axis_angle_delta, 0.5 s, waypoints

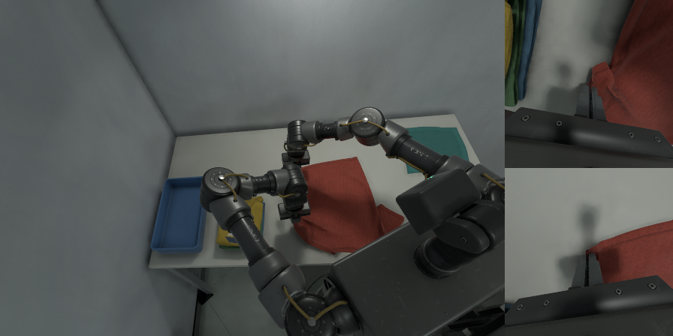R 621 -19 26, 5 4 -100, -33 -94 -5, 3. L 411 104 51, 0 1 -100, -30 -95 -1, 2. Base. Camera 35 304 1074, 55 -13 -83, -42 -89 -14

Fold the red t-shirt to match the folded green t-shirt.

right position: -0.7 -2.2 1.9; rotation: 0.98 -0.20 0.07 7.2; gripper: 0.1
left position: -1.6 -4.9 4.1; rotation: 0.95 -0.30 0.00 6.8; gripper: 0.0
base: 0.0 0.0 0.0
